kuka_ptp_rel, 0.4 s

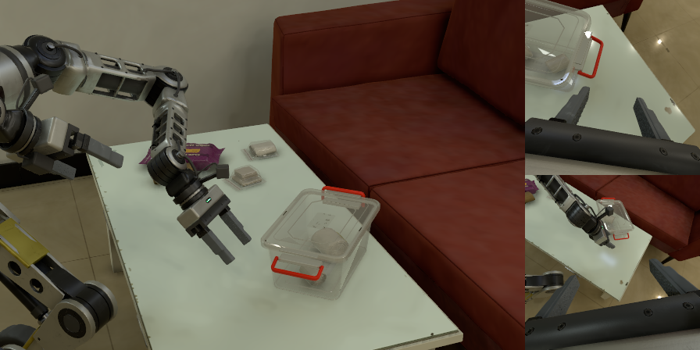R joints 57 33 -37 137 -107 85 -10, 357 -18 810, 34 69 -64, 92 -8 39, 110. L joints 48 59 -77 119 17 -65 -102, 475 238 548, 68 4 -73, 7 -100 0, 70. Torso joints 121. Camera 1127 -915 1338, -41 80 -43, 89 45 -2

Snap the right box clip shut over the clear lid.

L: PTP_REL {A1 -1.13, A2 -1.42, A3 -0.70, A4 -3.90, A5 -1.92, A6 3.27, A7 -0.23}
